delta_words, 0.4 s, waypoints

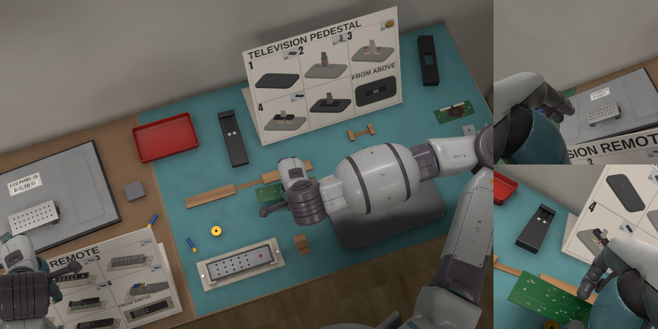R 57 1683 634, 0 100 1, -10 -1 100, 17, tips 25 32 133, 26 84 135, 9 55 83. L -488 1421 362, 0 100 0, 61 0 -79, 119, tips 21 14 152, 30 -130 154, 6 -130 154. Base. Camera 1757, -3 92 39, 100 3 0

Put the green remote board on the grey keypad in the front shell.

R left 55 near 78 cw 2 close 1t499500500i500498500m500500503 L right 0 tipaway 0 B500500500
